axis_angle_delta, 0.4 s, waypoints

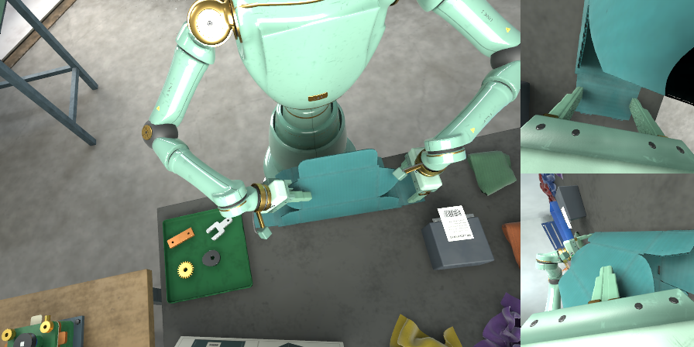R 456 -110 124, -3 83 -55, -4 -55 -83, 0. L 449 187 16, -1 -13 -99, -100 7 0, 84. Base. Camera 737 -170 941, -42 -5 -91, 18 97 -14

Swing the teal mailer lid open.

right position: 0.1 0.1 -6.3; rotation: -0.56 0.77 -0.31 0.5
left position: 0.0 0.0 -1.3; rotation: -0.98 0.15 0.12 0.3; gripper: 8.4
base: 0.0 0.0 0.0
